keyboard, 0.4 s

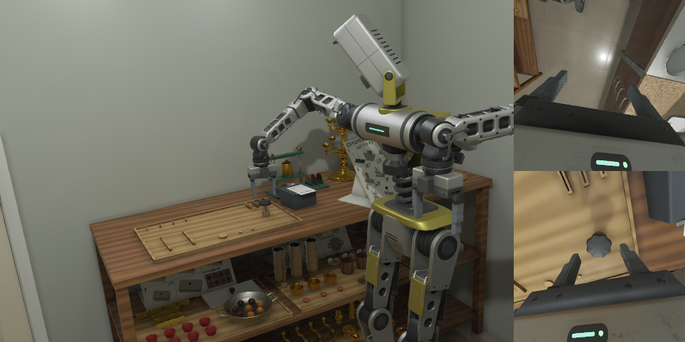R -28 666 1954, 1 100 -1, 95 0 30, 72. L 379 475 1097, 0 100 0, 42 0 -91, 110. Base. Camera 774, -2 28 96, 100 9 0

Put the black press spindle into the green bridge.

R> f30 w1 q4
